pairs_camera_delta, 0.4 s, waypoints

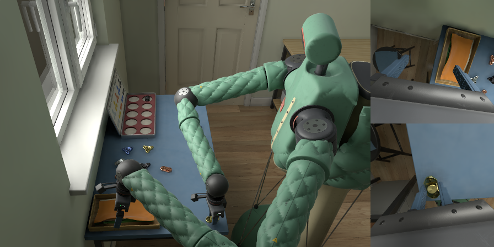R 117 400 1393, -3 78 62, -22 -61 76, 30. L -241 318 1201, -29 75 59, -5 -63 78, 110. Base. Camera 1217, 2 -78 -63

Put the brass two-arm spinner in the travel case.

R: position x=-19 y=-49 z=+12 rotation rx=-0.1 ry=+4.9 rz=+4.0 grip=-9 | L: position x=+0 y=+0 z=+0 | base forward=+0 left=+0 turn_left=+0.0
